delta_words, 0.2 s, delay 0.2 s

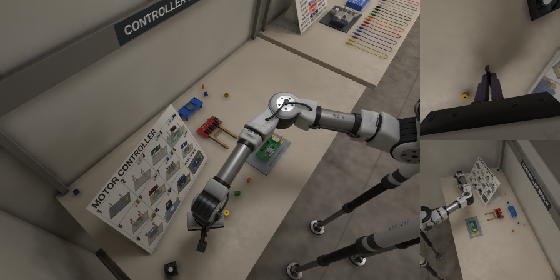R 3 855 216, -1 100 0, -99 -1 -11, 7. Base. Camera 900, 2 83 56, 100 -2 0

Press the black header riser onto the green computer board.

R right 46 up 43 away 65 cw 9 close 7
